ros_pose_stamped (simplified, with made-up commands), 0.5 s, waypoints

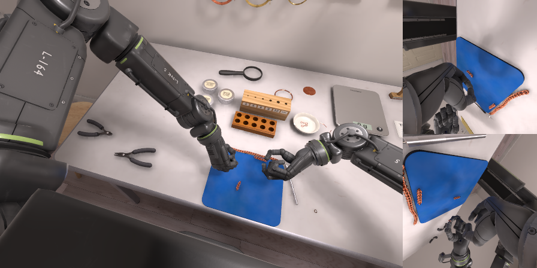R 385 -73 841, 13 97 -19, -91 4 -41, 1, tips 14 30 90, 15 50 92, 5 36 62, -8 34 56, -18 33 50. L 386 -4 798, 37 -71 -61, 90 12 41, 0, tips 14 -33 91, 16 -42 92, 6 -38 53, -9 -36 47, -19 -35 43. Camera 121 18 1325, 52 15 -84, 28 -96 0
right_pose: {position: {x: 0.3845, y: -0.0733, z: 0.8409}, orientation: {x: -0.620, y: 0.458, z: 0.307, w: 0.558}}
right_gripper: {position: 0.0006}
right_thumb: {thumb_x: 0.0141, thumb_y: 0.0298, thumb_z: 0.0899}
right_index: {index_x: 0.0151, index_y: 0.0498, index_z: 0.0918}
right_middle: {middle_x: 0.0055, middle_y: 0.0360, middle_z: 0.0623}
right_ring: {ring_x: -0.0080, ring_y: 0.0338, ring_z: 0.0556}
right_little: {little_x: -0.0180, little_y: 0.0327, little_z: 0.0500}
left_pose: {position: {x: 0.3861, y: -0.0041, z: 0.7977}, orientation: {x: 0.653, y: 0.614, z: -0.120, w: 0.427}}
left_gripper: {position: 0.0000}
left_thumb: {thumb_x: 0.0139, thumb_y: -0.0335, thumb_z: 0.0906}
left_index: {index_x: 0.0160, index_y: -0.0425, index_z: 0.0920}
left_middle: {middle_x: 0.0058, middle_y: -0.0379, middle_z: 0.0528}
left_ring: {ring_x: -0.0089, ring_y: -0.0362, ring_z: 0.0471}
left_little: {little_x: -0.0187, little_y: -0.0355, little_z: 0.0432}

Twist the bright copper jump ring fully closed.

right_pose: {position: {x: 0.3847, y: -0.0779, z: 0.8419}, orientation: {x: -0.621, y: 0.457, z: 0.307, w: 0.558}}
right_thumb: {thumb_x: 0.0141, thumb_y: 0.0297, thumb_z: 0.0900}
right_index: {index_x: 0.0148, index_y: 0.0504, index_z: 0.0917}
right_middle: {middle_x: 0.0054, middle_y: 0.0362, middle_z: 0.0626}
right_ring: {ring_x: -0.0081, ring_y: 0.0340, ring_z: 0.0553}
right_little: {little_x: -0.0179, little_y: 0.0327, little_z: 0.0501}
left_pose: {position: {x: 0.3827, y: 0.0002, z: 0.7723}, orientation: {x: 0.682, y: 0.678, z: -0.091, w: 0.261}}
left_thumb: {thumb_x: 0.0189, thumb_y: -0.0516, thumb_z: 0.0785}
left_index: {index_x: 0.0200, index_y: -0.0265, index_z: 0.0789}
left_middle: {middle_x: 0.0058, middle_y: -0.0379, middle_z: 0.0527}
left_ring: {ring_x: -0.0091, ring_y: -0.0364, ring_z: 0.0468}
left_little: {little_x: -0.0182, little_y: -0.0347, little_z: 0.0439}
